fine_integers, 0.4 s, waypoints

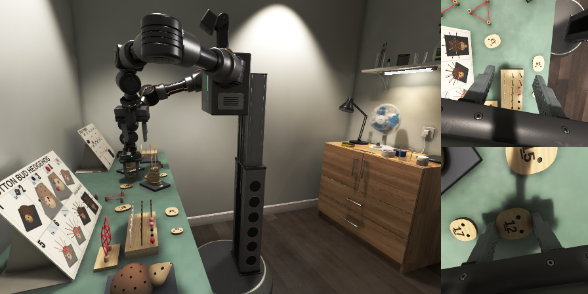R 539 -125 42, 0 0 -100, 94 33 0, 51. L 440 276 320, -2 -24 -97, -100 9 0, 58. Base. Camera 297 1176 480, -20 -96 -22, -98 20 2
53941,-12515,4205,18162,25603,8,5094,43987,27603,32042,19897,-21757,2458,5797,0,0,0

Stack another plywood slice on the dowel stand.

47800,-10523,12071,24834,19334,-59,4096,43938,27599,32067,19904,-21764,2459,5797,-3,0,3
